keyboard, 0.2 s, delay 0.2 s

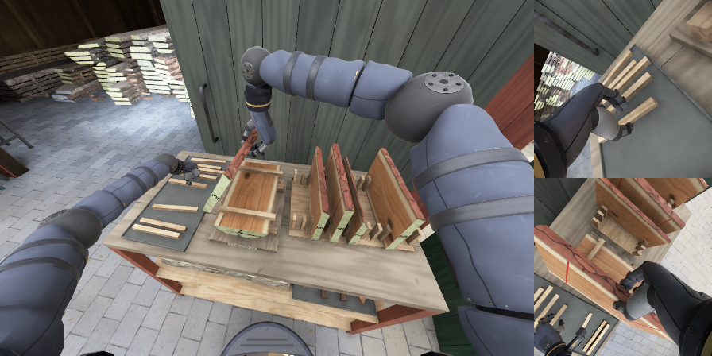R -53 322 461, -60 79 11, 78 61 -14, 18, tips 15 25 124, 21 58 126, 6 58 126, -13 56 122, -28 52 109. L -353 605 587, -17 99 4, -21 0 -98, 28, tips 15 -25 124, 24 -69 125, 6 -68 125, -10 -40 66, -21 -39 60. Base. Head 0 45. Camera 1497, 0 71 71, 100 0 0

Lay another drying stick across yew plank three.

R> d7 f16 s1 i1 q3 j2 x15 L> f14 w2 x1
